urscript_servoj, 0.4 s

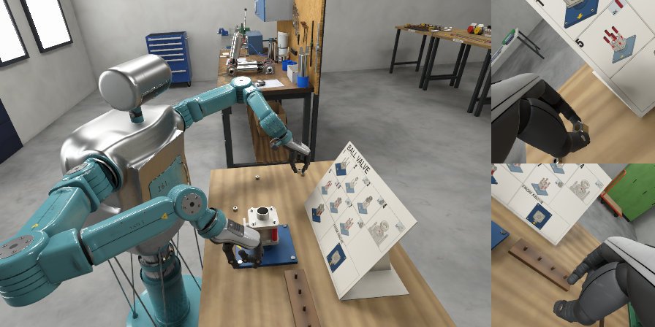R joints 115 67 -99 120 75 -64 42, 499 -264 189, 0 0 -100, 97 26 0, 16, tips 15 25 124, 15 69 125, 6 43 74. L joints 114 56 -113 113 56 -71 85, 541 290 118, 1 0 -100, -94 -33 -1, 5, tips 15 -33 124, 16 -60 125, 6 -45 63. Torso joints 288. Base. Camera 675 -712 740, -29 81 -51, 95 31 -5
servoj([2.0107, 1.1755, -1.7202, 2.0866, 1.3174, -1.1147, 0.7291]) # right
rq_move(212) # right
set_thumb([0.015, 0.025, 0.124]) # right
set_index([0.015, 0.069, 0.125]) # right
set_middle([0.006, 0.043, 0.074]) # right
servoj([1.9976, 0.9795, -1.9734, 1.9800, 0.9855, -1.2369, 1.4825]) # left
rq_move(242) # left
set_thumb([0.015, -0.033, 0.124]) # left
set_index([0.016, -0.060, 0.125]) # left
set_middle([0.006, -0.045, 0.063]) # left
set_torso([0.288])
set_base([0.000, 0.000, 0.0000])

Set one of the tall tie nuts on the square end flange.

servoj([2.0047, 1.1763, -1.7237, 2.0872, 1.3116, -1.1091, 0.7312]) # right
rq_move(211) # right
set_thumb([0.015, 0.025, 0.125]) # right
set_index([0.015, 0.068, 0.125]) # right
servoj([2.0268, 0.7040, -1.8885, 2.0415, 1.0844, -1.4532, 1.7478]) # left
rq_move(255) # left
set_thumb([0.016, -0.041, 0.122]) # left
set_index([0.017, -0.052, 0.123]) # left
set_middle([0.006, -0.045, 0.062]) # left
set_torso([0.290])
set_base([0.000, 0.000, 0.0001])
